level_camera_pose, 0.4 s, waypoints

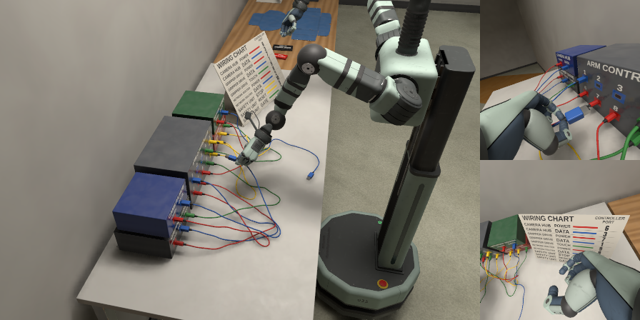R 195 711 1651, -10 53 -84, -55 68 49, 14, tips 14 20 91, 14 58 91, 6 36 62, -8 34 55. L -20 944 1102, -58 80 14, 25 1 97, 0, tips 14 -30 91, 16 -44 92, 6 -37 53, -8 -36 47. Base. Camera 1867, -1 65 76, 100 1 0
R549678663490553416445568549014t500500500i500500500m500500500r500500500 L495736525442580514525501597000t500500500i500500500m500500500r500500500 B500500500

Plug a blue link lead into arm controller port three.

R549678663490553416445568548015i500501500 L484740528442580512522501597000t501495498i501505498
